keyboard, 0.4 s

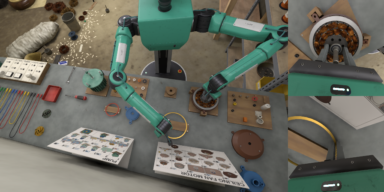R 16 1009 141, 0 100 0, -84 0 -54, 5. L 324 942 365, 0 100 0, -54 0 84, 43. Base. Camera 1810, -11 92 38, 99 12 0

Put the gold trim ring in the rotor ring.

R> x5 L> r26
